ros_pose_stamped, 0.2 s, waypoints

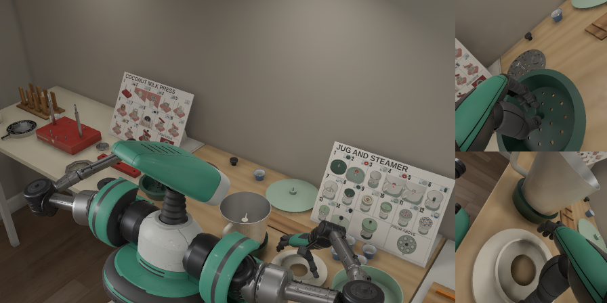R 407 -199 46, -1 0 -100, 22 97 0, 96, tips 15 -32 111, 21 125 111, 4 125 113, -12 126 109, -29 121 88. L 423 391 106, 0 0 -100, -100 -2 0, 11, tips 15 -33 124, 24 -58 126, 6 -60 125, -10 -42 56, -22 -42 51. Base. Camera -666 -752 1234, 67 51 -54, 60 -80 -2
right_pose: {position: {x: 0.4071, y: -0.1995, z: 0.0462}, orientation: {x: -0.112, y: -0.994, z: 0.001, w: 0.003}}
right_gripper: {position: 0.0960}
right_thumb: {thumb_x: 0.0151, thumb_y: -0.0317, thumb_z: 0.1113}
right_index: {index_x: 0.0212, index_y: 0.1247, index_z: 0.1112}
right_middle: {middle_x: 0.0041, middle_y: 0.1253, middle_z: 0.1129}
right_ring: {ring_x: -0.0122, ring_y: 0.1261, ring_z: 0.1088}
right_little: {little_x: -0.0293, little_y: 0.1210, little_z: 0.0884}
left_pose: {position: {x: 0.4228, y: 0.3912, z: 0.1059}, orientation: {x: 0.715, y: -0.699, z: 0.001, w: 0.001}}
left_gripper: {position: 0.0109}
left_thumb: {thumb_x: 0.0150, thumb_y: -0.0330, thumb_z: 0.1243}
left_index: {index_x: 0.0239, index_y: -0.0578, index_z: 0.1257}
left_middle: {middle_x: 0.0062, middle_y: -0.0601, middle_z: 0.1253}
left_ring: {ring_x: -0.0102, ring_y: -0.0416, ring_z: 0.0565}
left_little: {little_x: -0.0217, little_y: -0.0420, little_z: 0.0513}
base: {forward: 0.0000, left: 0.0000, turn_left: 0.000}

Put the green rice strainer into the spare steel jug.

right_pose: {position: {x: 0.4071, y: -0.1996, z: 0.0462}, orientation: {x: -0.112, y: -0.994, z: 0.001, w: 0.003}}
right_thumb: {thumb_x: 0.0152, thumb_y: -0.0316, thumb_z: 0.1106}
right_index: {index_x: 0.0211, index_y: 0.1250, index_z: 0.1119}
right_middle: {middle_x: 0.0041, middle_y: 0.1255, middle_z: 0.1128}
right_ring: {ring_x: -0.0122, ring_y: 0.1262, ring_z: 0.1088}
right_little: {little_x: -0.0301, little_y: 0.1213, little_z: 0.0878}
left_pose: {position: {x: 0.4219, y: 0.3481, z: 0.1416}, orientation: {x: 0.727, y: -0.686, z: 0.001, w: 0.001}}
left_gripper: {position: 0.0000}
left_thumb: {thumb_x: 0.0170, thumb_y: -0.0540, thumb_z: 0.1163}
left_index: {index_x: 0.0216, index_y: -0.0467, index_z: 0.1216}
left_middle: {middle_x: 0.0057, middle_y: -0.0501, middle_z: 0.1211}
left_ring: {ring_x: -0.0107, ring_y: -0.0433, ring_z: 0.0557}
left_little: {little_x: -0.0212, little_y: -0.0417, little_z: 0.0514}
base: {forward: -0.0001, left: 0.0001, turn_left: 0.000}
